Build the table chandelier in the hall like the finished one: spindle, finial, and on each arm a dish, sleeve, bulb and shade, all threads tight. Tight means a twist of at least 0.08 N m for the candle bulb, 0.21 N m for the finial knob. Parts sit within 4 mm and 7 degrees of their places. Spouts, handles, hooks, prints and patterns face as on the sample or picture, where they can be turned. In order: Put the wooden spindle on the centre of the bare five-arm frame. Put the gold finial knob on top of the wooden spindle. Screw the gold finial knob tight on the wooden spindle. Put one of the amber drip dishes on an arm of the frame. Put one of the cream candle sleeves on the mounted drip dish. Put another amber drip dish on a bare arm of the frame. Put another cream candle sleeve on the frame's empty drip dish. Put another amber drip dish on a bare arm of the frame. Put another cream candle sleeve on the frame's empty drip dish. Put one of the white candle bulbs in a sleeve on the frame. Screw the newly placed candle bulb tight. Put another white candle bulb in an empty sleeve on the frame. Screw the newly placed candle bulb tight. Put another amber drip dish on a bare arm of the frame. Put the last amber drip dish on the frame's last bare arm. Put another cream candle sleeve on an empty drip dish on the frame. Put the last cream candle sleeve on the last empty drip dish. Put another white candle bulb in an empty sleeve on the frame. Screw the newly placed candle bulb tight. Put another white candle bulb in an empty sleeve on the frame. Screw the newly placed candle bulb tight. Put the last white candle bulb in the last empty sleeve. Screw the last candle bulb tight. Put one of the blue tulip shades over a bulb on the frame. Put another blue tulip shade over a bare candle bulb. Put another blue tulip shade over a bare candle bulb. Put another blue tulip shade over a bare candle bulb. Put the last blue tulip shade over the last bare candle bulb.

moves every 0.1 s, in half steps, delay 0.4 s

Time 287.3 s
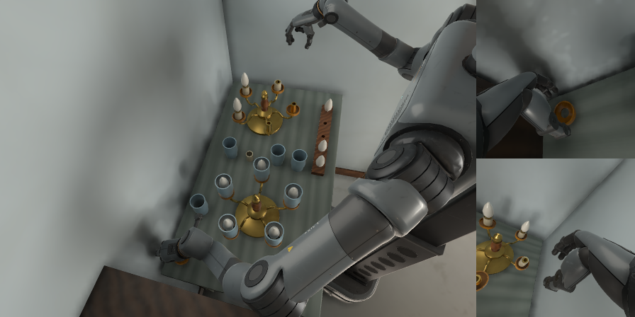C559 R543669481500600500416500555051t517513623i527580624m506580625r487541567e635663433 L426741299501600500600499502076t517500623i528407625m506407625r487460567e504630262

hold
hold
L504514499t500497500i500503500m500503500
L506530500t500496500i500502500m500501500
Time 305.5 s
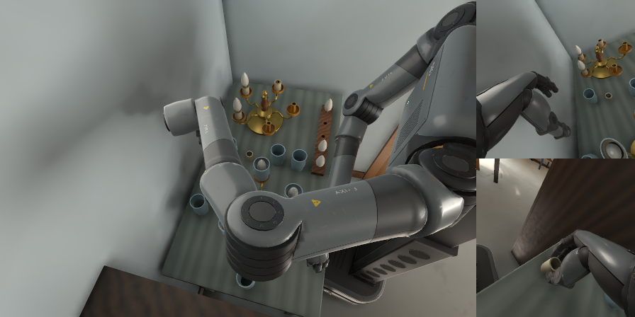C559 R545742296500600500515500401025t517525624i525568625m506566625r487541567e581665392 L456662373500600500520500402076t516500624i528407625m506407625r487460567e499586274

Rt501510498i500495499m500496499r500500497
R501496502t501510498i499494499m500495499r500500497
R499474504r500500497e490492517
R495448512499498502500r500500497e474478539
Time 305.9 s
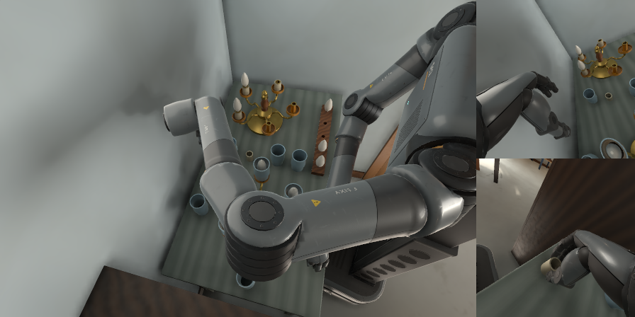C559 R545742296500600500515500401023t517527623i525567624m506565624r487541565e581665392 L456662373500600500520500402076t516500624i528407625m506407625r487460567e499586274

R491424534500496500500e467470559
R487406554499492498500t501511498m500495498r500500497
R484396565500490500500t502513497i499493498m500494498
R483394570500490500500t502514496i499492498r500501498
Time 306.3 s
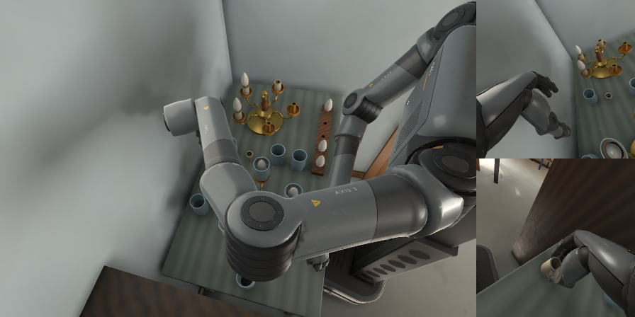C559 R545738297500600500515500401023t517526623i525567625m506565625r487541561e578663396 L456661373500600500520500402076t516500624i528407625m506407625r487460567e499586274

R481394570501492498500t502515496m500493497r500501498
R481396570501490498500
R481396570499490498500r500501499
R479398573499490498500
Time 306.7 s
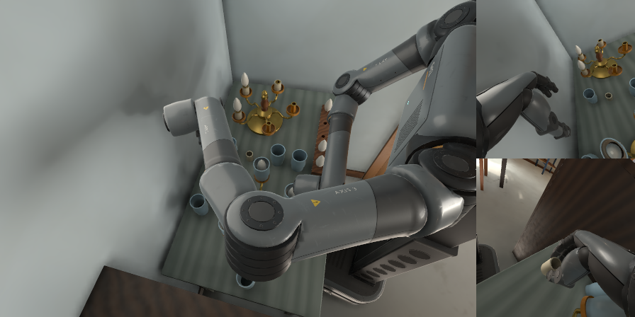C559 R541714311499600499522500402023t517527623i525567624m506564625r487541558e574655413 L456662373500600500520500402076t516500624i528407625m506407625r487460567e499586274

R479412579501488498500
R478432588502488499500
R473462602502486499500
R469492615501484498500
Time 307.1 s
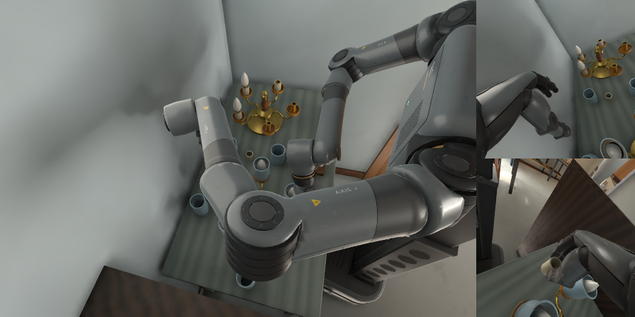C559 R537692326499600499529499404022t517527623i525567625m506564624r486542557e571645426 L456662373500600500520500402076t516500624i528407625m506407625r487460567e499586274

R467512622499482498500
R467522624499482498500
R469526622501484498500
R468526620502484499500
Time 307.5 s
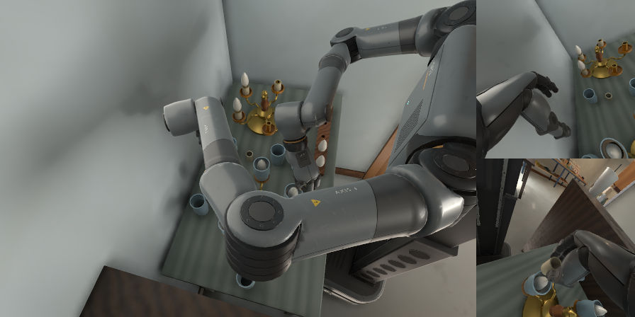C559 R531683348499600500539500408022t517527623i525567625m506564624r486542556e575638438 L456662373500600500520500402076t516500624i528407625m506407625r487460567e499586274

R469526622502484499500
R470524619502484499500
R468524620500484500500
R469526622500484500500t501512497m500495498
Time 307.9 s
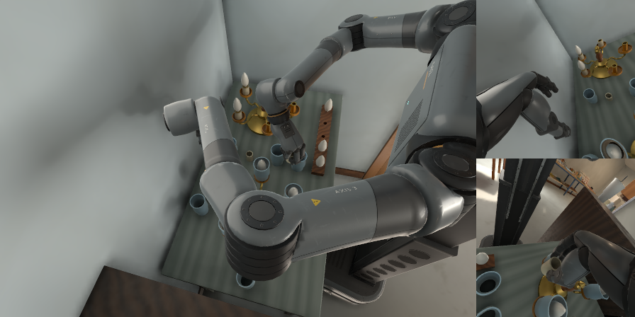C559 R523688375500600499551500414022t517527623i525567625m506564624r486542556e580634444 L456662373500600500520500402076t516500624i528407625m506407625r487460567e499586274

R470526617502482499500t501510498i500494499
R471526608502484499500t501512497i499493498
R478532581502488499500t501514496i499492498m500494498
R487538550502492501500t501515496
